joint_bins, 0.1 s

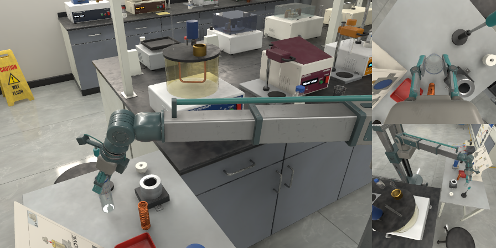R joints 24 93 231 205 -9 -69 -158, 938 -435 129, 31 -31 -90, -70 -72 0, 37. Torso joints 651. Base. Camera 1007 270 713, -38 -77 -51, -88 47 -4

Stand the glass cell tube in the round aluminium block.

129 132 125 126 128 123 128 78 128 128 128 128
